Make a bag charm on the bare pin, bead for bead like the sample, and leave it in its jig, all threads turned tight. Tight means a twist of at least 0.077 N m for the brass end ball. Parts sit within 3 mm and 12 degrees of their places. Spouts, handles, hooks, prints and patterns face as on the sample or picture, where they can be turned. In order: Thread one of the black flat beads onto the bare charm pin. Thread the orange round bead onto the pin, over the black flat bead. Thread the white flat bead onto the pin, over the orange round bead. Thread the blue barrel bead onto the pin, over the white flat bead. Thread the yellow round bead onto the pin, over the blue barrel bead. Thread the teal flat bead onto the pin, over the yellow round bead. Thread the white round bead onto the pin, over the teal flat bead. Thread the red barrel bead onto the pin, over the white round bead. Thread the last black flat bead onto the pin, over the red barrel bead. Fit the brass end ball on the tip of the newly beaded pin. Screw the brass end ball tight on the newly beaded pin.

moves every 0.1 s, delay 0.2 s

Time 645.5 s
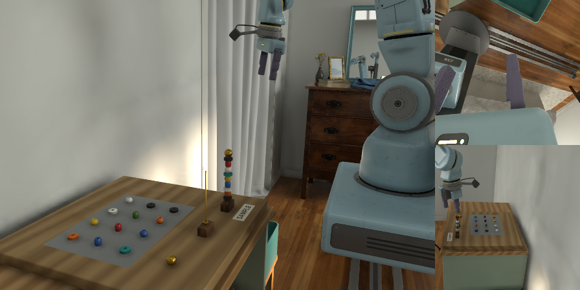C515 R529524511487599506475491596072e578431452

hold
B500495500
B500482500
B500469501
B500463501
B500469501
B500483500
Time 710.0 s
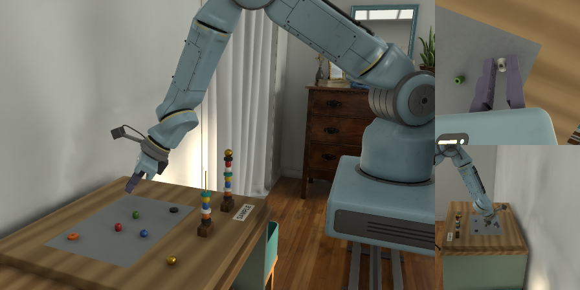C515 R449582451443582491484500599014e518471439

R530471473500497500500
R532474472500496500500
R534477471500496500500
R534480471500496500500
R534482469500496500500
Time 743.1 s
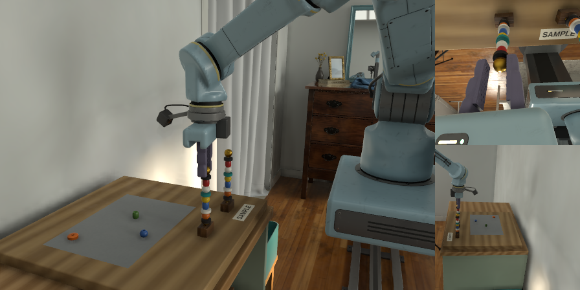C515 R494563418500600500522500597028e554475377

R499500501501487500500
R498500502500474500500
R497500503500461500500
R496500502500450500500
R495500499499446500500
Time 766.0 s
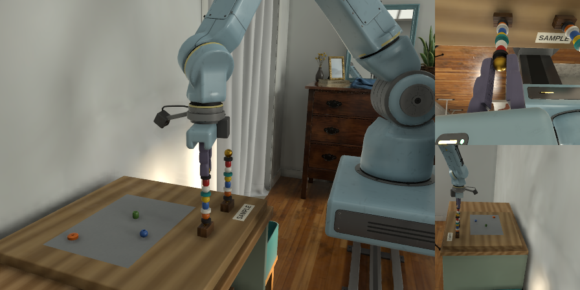C515 R494563419500600500513500599016e537450450

R502500499500526500500
R503500498501539500500
R503500498501550500500e508495479
R503500497500554500500
R503500497500554500500
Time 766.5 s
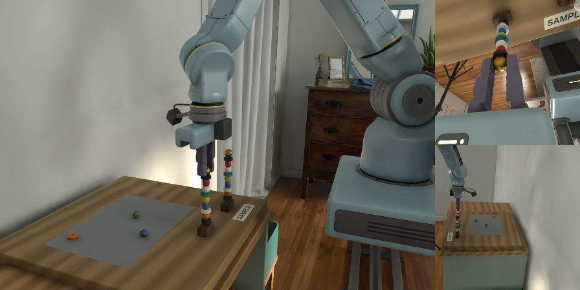C515 R495563418500600500565500576016e539449444

R502500497501555500500
R501500496501555500500
R500500496501555500500
R499500496500555500500
R498500496500555500500e505501477
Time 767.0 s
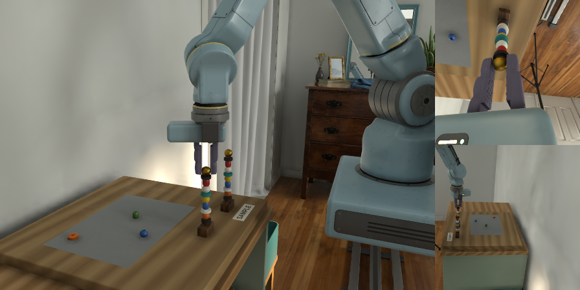C515 R496563416500600500599500484016e543448434

R498500497501554499500
R497500497501555499500
R497500498500555500500
R497500499500554500500
R496500499501555500500
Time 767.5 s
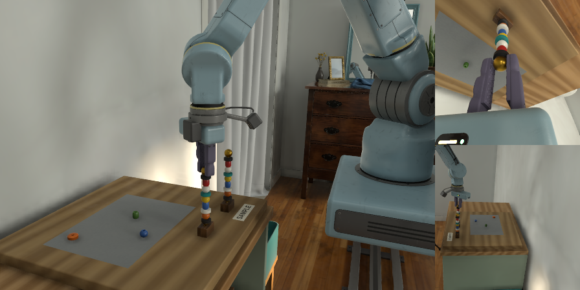C515 R494563415500600500537500407016e545449423

R496500500501555499500
R496500501500555500500e504507477
R497500502500554500500
R497500502501554500500
R498500504501555499500
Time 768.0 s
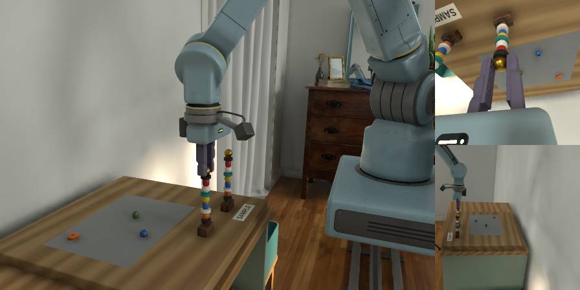C515 R492563415500600500438500421016e548452411

R499500504500555499500
R499501504500554500500
R500501504500554500500
R501501504500555500500e505516473
R502501504501555500500e505518472
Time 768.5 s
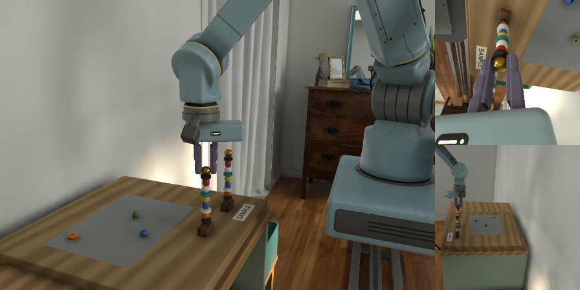C515 R492563417500600500401500512016e550457400

R502501502501550500500e505517476
R502501502500542500500
R502501502500529500500
R501501501500516500500
R501501501500510500500
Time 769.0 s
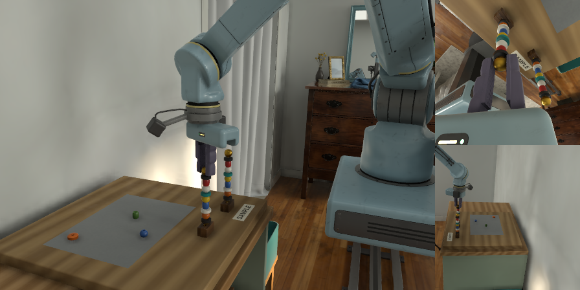C515 R493563418500600500442500581016e553465389

R501501500500509500500
R501501500500509499500
R501501500500509499500
R500501501500507500500
R500501500500505500500
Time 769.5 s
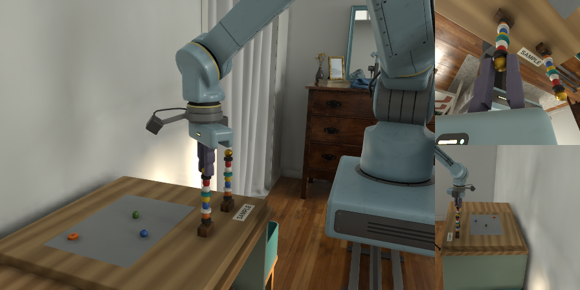C515 R493563418500600500457500591016e553466386

R500501500500505500500
R501500500500505500500
R501500501500505500500
R500500501500504500500
hold
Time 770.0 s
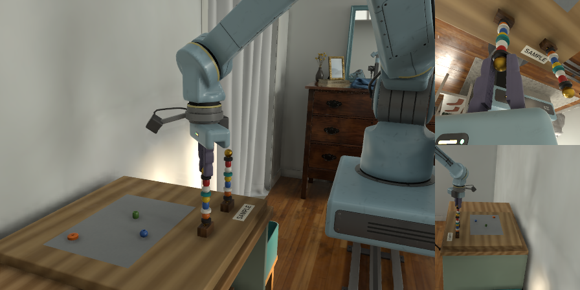C515 R493563418500600500466500594016e553467385

R500500500
hold
R500500500500501500500
R500500500500502500500
R501500500500507500500
R501500500501513500500
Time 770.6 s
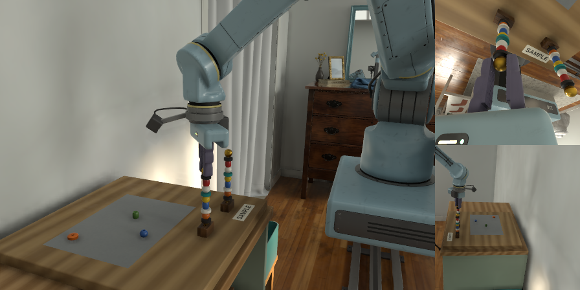C515 R493563418500600500469500595016e553468385

R501500500501516500500
R501500500500516500500
R501501500500510500500
hold
hold
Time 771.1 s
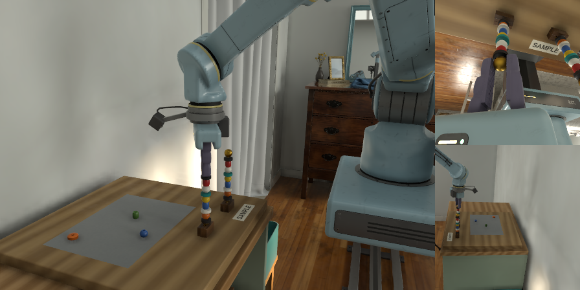C515 R494563418500600500492500600016e554471382

hold
R499500500500493500500
R499500500500486500520
R499500500500489500500
R500500500
hold
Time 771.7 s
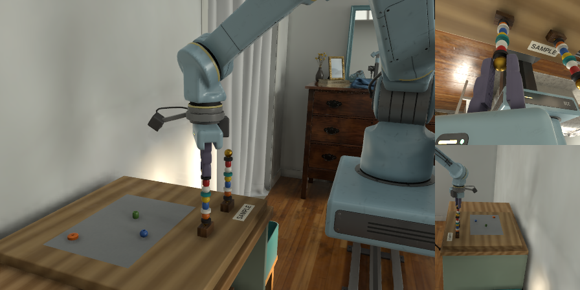C515 R493563418500600500480500598022e554469383

R500499501
R500494502500499500500
R499488504500498500500
R499478503500495500500
R499469502500491500500
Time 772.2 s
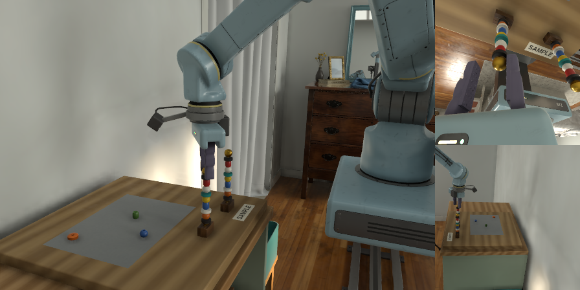C515 R493561419500600500477500597036e554467385

R500464500499487500500e515477513
R500464499500484500500
R501470497500485500500
R501477497500488500500
R500484498500491500500
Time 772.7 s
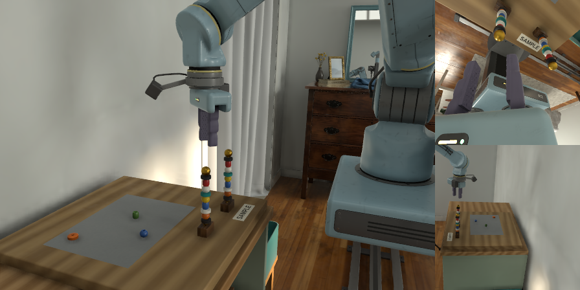C515 R493544419500600500457500590036e562456392

R500491498500494500500
R500496499
hold
hold
hold
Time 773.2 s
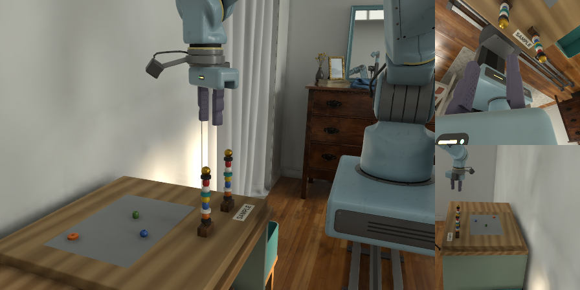C515 R493538419500600500446500584036e564453395

hold
hold
hold
hold
hold
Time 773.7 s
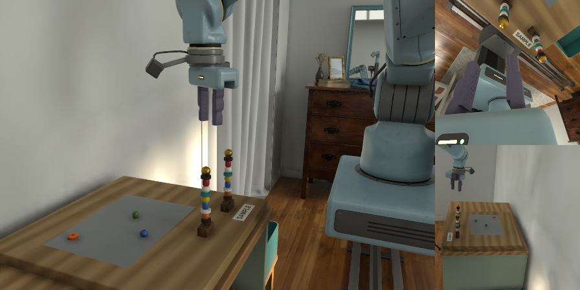C515 R493538419500600500446500584036e564453395

hold
hold
hold
hold
hold
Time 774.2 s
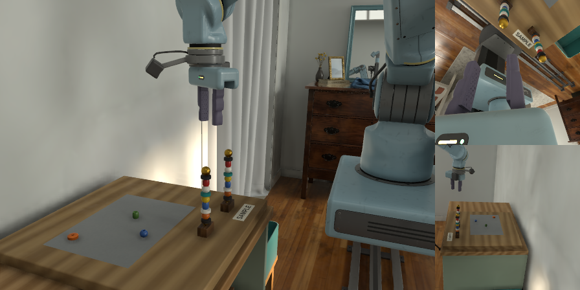C515 R493538419500600500446500584036e564453395

done
